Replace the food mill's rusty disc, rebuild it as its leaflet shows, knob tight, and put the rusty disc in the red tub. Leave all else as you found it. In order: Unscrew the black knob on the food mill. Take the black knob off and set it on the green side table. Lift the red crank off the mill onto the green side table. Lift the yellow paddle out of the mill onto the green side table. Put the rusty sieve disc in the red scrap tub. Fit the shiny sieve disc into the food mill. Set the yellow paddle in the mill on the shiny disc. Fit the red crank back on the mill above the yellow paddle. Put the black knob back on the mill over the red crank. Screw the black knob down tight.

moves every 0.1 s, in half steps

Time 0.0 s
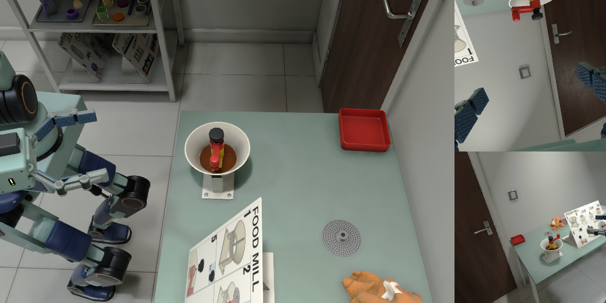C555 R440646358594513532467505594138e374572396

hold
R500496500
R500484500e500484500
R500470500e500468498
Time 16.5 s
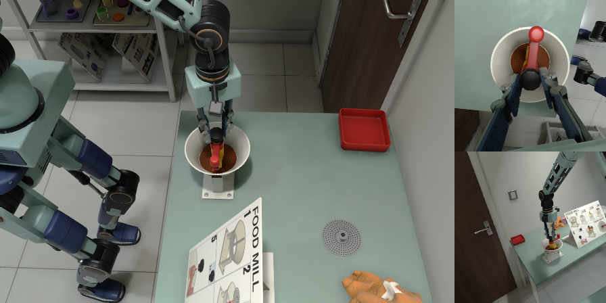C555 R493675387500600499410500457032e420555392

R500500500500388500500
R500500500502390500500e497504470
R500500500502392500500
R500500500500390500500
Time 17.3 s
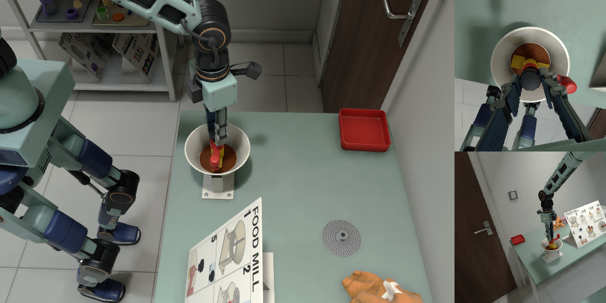C555 R493675387501600499553499415032e419556381

R500500500502390500500
R500500500502388500500
R500500500500390502500
R500500500500392502500
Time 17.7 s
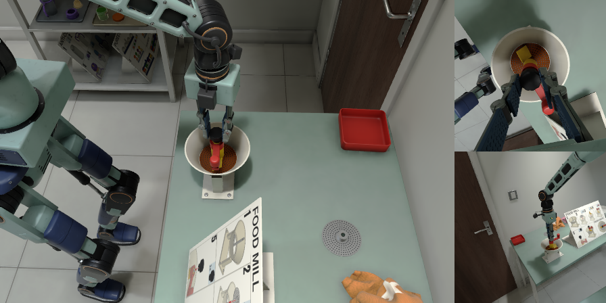C555 R493675387501600499598499482032e418559373

R500500500500390502500
R500500500502390502500
R500500500502390502500
R500500500500390502500e502524458
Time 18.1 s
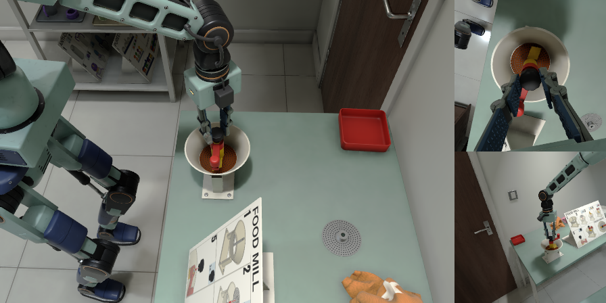C555 R493675387501600500579500561032e418562366

R500500500500398500500
R500500500500436500500
R502500500500476500500
hold
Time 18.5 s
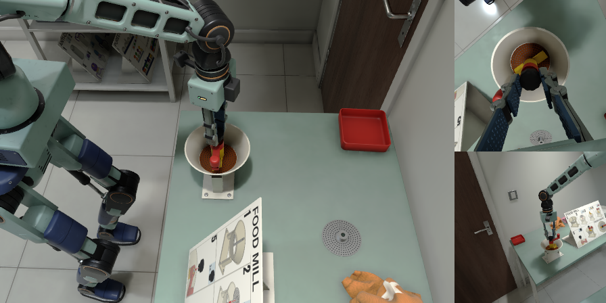C555 R493675387501600499541500591032e418565360

hold
R500500500500500500514
hold
hold
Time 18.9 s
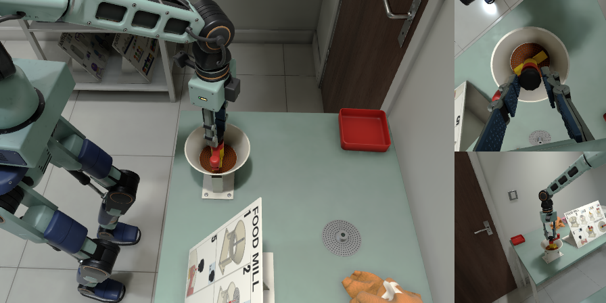C555 R493675387501600499541500591043e418565360

R500500500
R500500500500508500500
R500500500500548500500
R500500500500588500500
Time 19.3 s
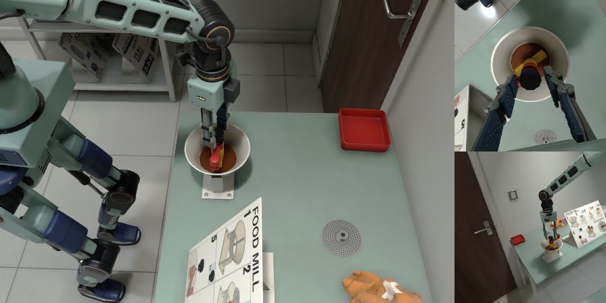C555 R493675387501600499554500584046e418564362

R500500502500608500500
R500500500500612500500
R500500500500610500500
R500500500500612500500
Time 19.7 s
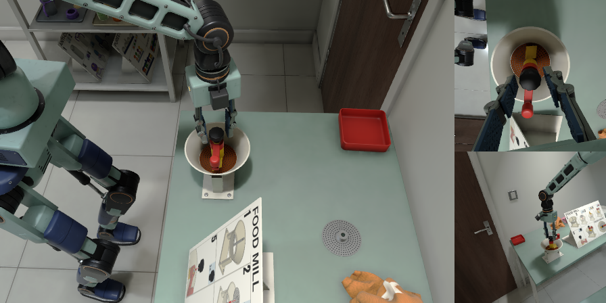C555 R493675387501600500598499518046e418560370

R500500500500612500500e501488530
R500498500498608500500
R500500500500608500500
R500500500500612500500
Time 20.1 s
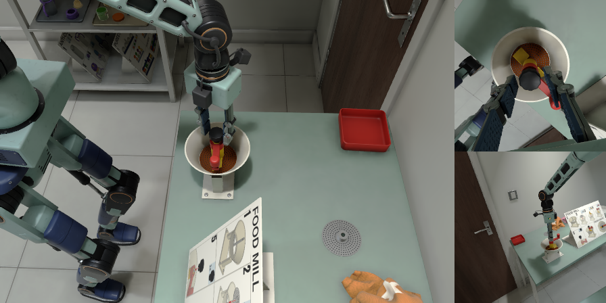C555 R493675387501600500579499439046e418557377

R498500500500612500500
R500498500500610500500
R500500500500610500500
R500500500500610500500
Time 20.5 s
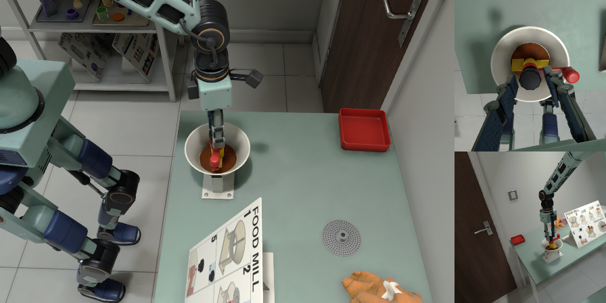C555 R493675387501600500508499400046e419556384

R500500500500610500500
R500500500500610500500e502498518
R500500500500610500500
R500500498500610500500
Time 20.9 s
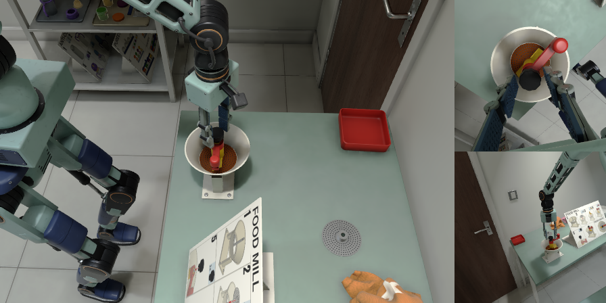C555 R493675387501600499431500428046e419555389

R500500500500610500500
R500500500500610500500
R500498500500610500500
R500498500500610500500
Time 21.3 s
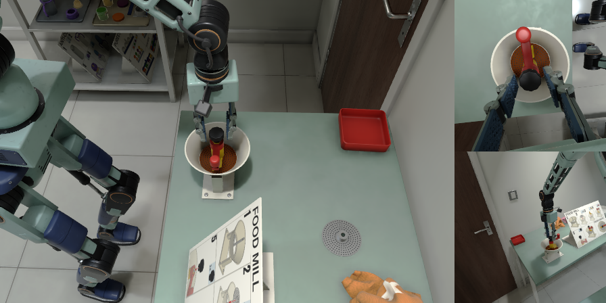C555 R492675387501600499400501503046e419554395

R502500500500610500500
R500500500500604500500
R500500500500564500500
hold
